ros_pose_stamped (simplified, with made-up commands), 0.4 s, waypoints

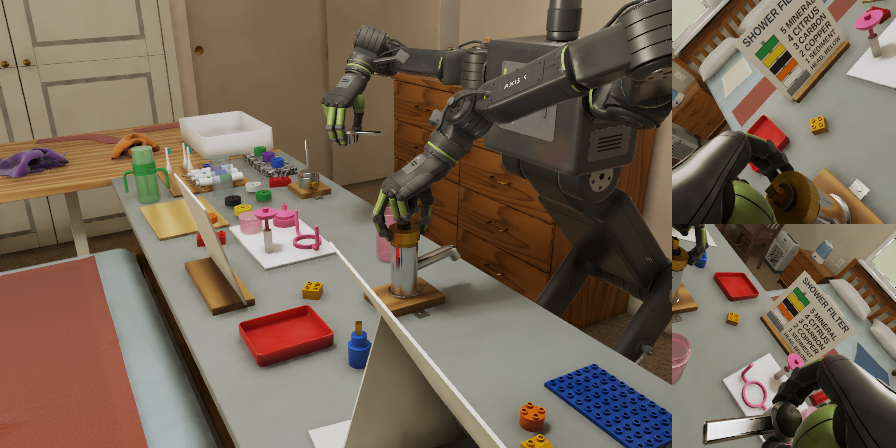R 395 -234 223, 1 0 -100, 92 40 1, 30, tips 16 23 124, 24 68 125, 7 68 125, -10 43 56, -22 42 50. L 464 118 142, -1 0 -100, -96 27 1, 45, tips 17 -17 125, 25 -77 125, 6 -76 125, -10 -43 56, -22 -41 51. Base. Camera 975 949 546, -39 -84 -37, -90 43 -4
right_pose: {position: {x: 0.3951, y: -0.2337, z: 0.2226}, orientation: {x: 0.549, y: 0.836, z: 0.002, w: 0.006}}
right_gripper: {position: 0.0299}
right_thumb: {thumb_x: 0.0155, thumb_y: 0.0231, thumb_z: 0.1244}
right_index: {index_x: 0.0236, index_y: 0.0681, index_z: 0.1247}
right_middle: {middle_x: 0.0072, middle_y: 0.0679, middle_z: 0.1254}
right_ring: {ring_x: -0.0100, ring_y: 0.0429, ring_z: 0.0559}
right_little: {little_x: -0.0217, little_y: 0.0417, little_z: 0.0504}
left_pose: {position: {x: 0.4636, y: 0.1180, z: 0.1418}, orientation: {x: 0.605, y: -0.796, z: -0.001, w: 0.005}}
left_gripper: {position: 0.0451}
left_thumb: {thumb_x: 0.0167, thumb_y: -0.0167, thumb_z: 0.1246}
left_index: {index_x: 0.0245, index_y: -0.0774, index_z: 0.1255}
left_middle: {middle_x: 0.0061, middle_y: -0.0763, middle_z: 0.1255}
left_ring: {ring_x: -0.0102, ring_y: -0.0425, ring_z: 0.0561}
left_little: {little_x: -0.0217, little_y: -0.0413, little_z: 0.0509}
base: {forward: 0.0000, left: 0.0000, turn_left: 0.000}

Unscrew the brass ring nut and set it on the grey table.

right_pose: {position: {x: 0.3945, y: -0.2345, z: 0.2228}, orientation: {x: 0.549, y: 0.836, z: 0.002, w: 0.006}}
right_gripper: {position: 0.0149}
right_thumb: {thumb_x: 0.0182, thumb_y: 0.0503, thumb_z: 0.1162}
right_index: {index_x: 0.0207, index_y: 0.0539, index_z: 0.1200}
right_middle: {middle_x: 0.0061, middle_y: 0.0551, middle_z: 0.1209}
right_ring: {ring_x: -0.0101, ring_y: 0.0432, ring_z: 0.0558}
right_little: {little_x: -0.0211, little_y: 0.0409, little_z: 0.0510}
left_pose: {position: {x: 0.4627, y: 0.1179, z: 0.1446}, orientation: {x: 0.888, y: -0.460, z: -0.003, w: -0.001}}
left_gripper: {position: 0.0307}
left_thumb: {thumb_x: 0.0204, thumb_y: -0.0514, thumb_z: 0.1145}
left_index: {index_x: 0.0220, index_y: -0.0587, index_z: 0.1214}
left_middle: {middle_x: 0.0061, middle_y: -0.0581, middle_z: 0.1196}
left_ring: {ring_x: -0.0106, ring_y: -0.0420, ring_z: 0.0559}
left_little: {little_x: -0.0213, little_y: -0.0413, little_z: 0.0507}
base: {forward: 0.0000, left: -0.0001, turn_left: 0.000}
